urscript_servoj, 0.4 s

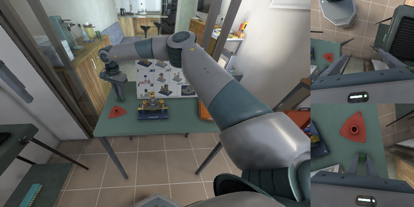R joints 103 10 -110 68 -71 79 -82, 716 -31 23, 0 0 -100, 70 71 0, 27. L joints 131 50 -109 103 117 -97 50, 542 316 236, 0 0 -100, 0 100 0, 128. Torso joints 576. Camera 133 -30 467, 68 -28 -68, -38 -93 0
servoj([1.8044, 0.1717, -1.9262, 1.1828, -1.2374, 1.3709, -1.4229]) # right
rq_move(202) # right
servoj([2.2889, 0.8780, -1.9085, 1.7956, 2.0506, -1.6995, 0.8710]) # left
rq_move(0) # left
set_torso([0.576])

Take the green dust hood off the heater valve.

servoj([1.8003, 0.1701, -1.9281, 1.1805, -1.2378, 1.3685, -1.4097]) # right
rq_move(253) # right
